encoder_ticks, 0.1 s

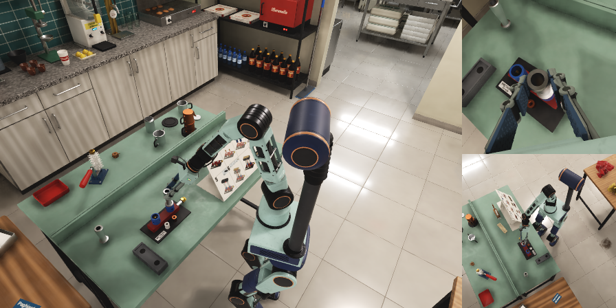R joints -31 14 -44 135 93 32 60, 513 33 164, 58 31 -75, 47 -88 0, 34. Torso joints 370. Base. Camera -18 810 1199, 22 -72 -66, -96 -30 1
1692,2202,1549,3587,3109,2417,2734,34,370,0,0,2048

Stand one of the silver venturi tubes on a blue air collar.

1695,2210,1551,3590,3125,2421,2718,0,370,0,0,2048
